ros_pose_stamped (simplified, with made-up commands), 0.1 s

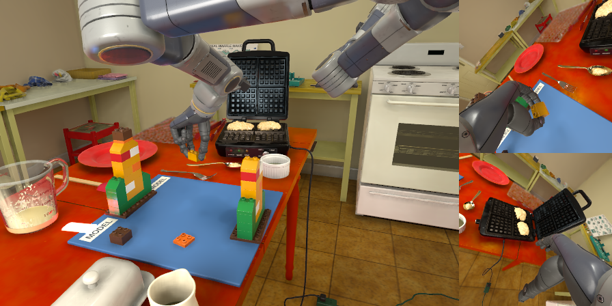R 398 -502 239, 0 0 -100, 100 -1 0, 96, tips 15 -12 123, 21 106 124, 4 106 125, -13 107 122, -28 104 102. L 543 39 125, 1 0 -100, -100 9 -1, 25, tips 15 -27 124, 24 -67 125, 6 -67 125, -10 -42 57, -22 -41 52. Base. Camera -2 584 414, 58 -73 -35, -79 -62 -2
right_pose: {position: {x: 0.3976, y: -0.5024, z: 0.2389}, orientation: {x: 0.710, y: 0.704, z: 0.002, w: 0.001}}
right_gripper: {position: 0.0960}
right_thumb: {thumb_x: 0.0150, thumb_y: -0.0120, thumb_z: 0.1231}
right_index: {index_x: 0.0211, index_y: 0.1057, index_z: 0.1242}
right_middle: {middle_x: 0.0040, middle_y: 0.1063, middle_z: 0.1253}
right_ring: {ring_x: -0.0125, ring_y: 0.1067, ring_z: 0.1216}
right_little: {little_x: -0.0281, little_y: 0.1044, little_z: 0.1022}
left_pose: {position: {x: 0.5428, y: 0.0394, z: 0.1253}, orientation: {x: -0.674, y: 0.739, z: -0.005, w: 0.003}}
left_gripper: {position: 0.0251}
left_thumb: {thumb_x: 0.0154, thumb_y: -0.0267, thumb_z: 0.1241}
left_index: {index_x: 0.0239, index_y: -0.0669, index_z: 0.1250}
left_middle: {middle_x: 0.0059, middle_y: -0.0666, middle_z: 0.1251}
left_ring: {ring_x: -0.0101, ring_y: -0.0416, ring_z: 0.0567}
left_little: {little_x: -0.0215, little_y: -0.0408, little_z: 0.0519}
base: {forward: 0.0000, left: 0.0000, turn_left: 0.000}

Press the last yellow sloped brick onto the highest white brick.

right_pose: {position: {x: 0.3975, y: -0.5023, z: 0.2387}, orientation: {x: 0.710, y: 0.704, z: 0.002, w: 0.001}}
right_thumb: {thumb_x: 0.0149, thumb_y: -0.0120, thumb_z: 0.1231}
left_pose: {position: {x: 0.4887, y: 0.0443, z: 0.1459}, orientation: {x: -0.719, y: 0.695, z: 0.002, w: 0.003}}
left_gripper: {position: 0.0102}
left_thumb: {thumb_x: 0.0204, thumb_y: -0.0670, thumb_z: 0.1046}
left_index: {index_x: 0.0207, index_y: -0.0454, index_z: 0.1171}
left_middle: {middle_x: 0.0051, middle_y: -0.0452, middle_z: 0.1157}
left_ring: {ring_x: -0.0104, ring_y: -0.0428, ring_z: 0.0557}
left_little: {little_x: -0.0215, little_y: -0.0415, little_z: 0.0512}
